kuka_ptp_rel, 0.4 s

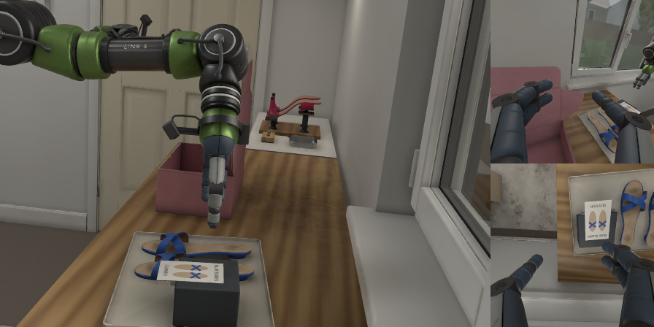R joints 12 22 74 -39 -87 -103, 591 -402 237, 0 1 -100, 0 100 1, 90, tips 0 -54 146, 12 53 147, -12 53 147. L joints 33 -11 105 87 -104 6, 497 208 392, 86 -51 -9, -51 -86 0, 59, tips 0 39 145, 12 -38 146, -12 -38 146. Torso joints 814. Base. Camera 562 -1279 555, 8 96 -27, 99 -6 9

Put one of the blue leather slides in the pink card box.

R: PTP_REL {A1 0.41, A2 0.24, A3 -0.59, A4 0.23, A5 0.46, A6 -0.12}
R: GRIP(90.1)
L: PTP_REL {A1 -0.64, A2 -0.23, A3 0.39, A4 -0.20, A5 0.61, A6 0.11}
SET_base({forward -11.8, left 95.0, turn_left -0.54})
